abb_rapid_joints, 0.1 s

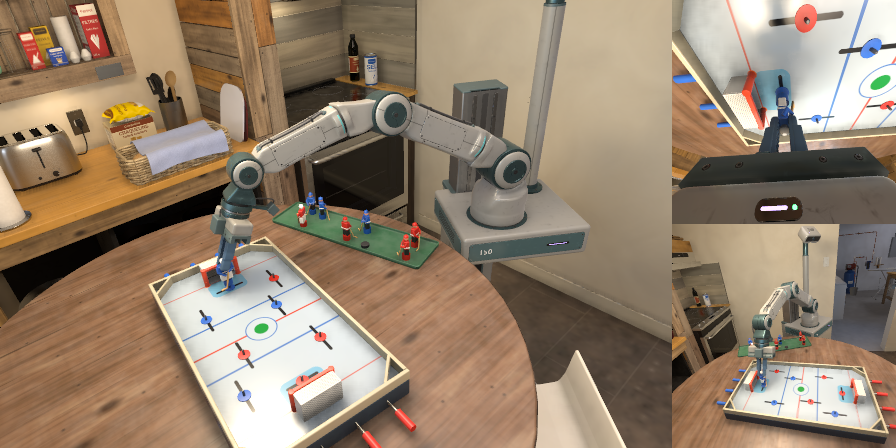R joints 80 54 12 52 -5 50 -11, 282 -734 1075, 20 -37 -91, 88 48 0, 13. Torso joints 588. Base. Camera 1148 -494 1677, -85 3 -52, 8 99 -8
MoveAbsJ [80.0,53.8,12.1,52.3,-5.2,50.1,-11.2], vmax, fine, tool0;
g_MoveTo 12.8;
Set_torso [588.4];
Set_base [0.0,0.0,0.0];

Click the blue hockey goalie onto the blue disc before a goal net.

MoveAbsJ [80.0,54.1,12.1,52.7,-5.2,49.3,-11.2], vmax, fine, tool0;
g_MoveTo 0.0;
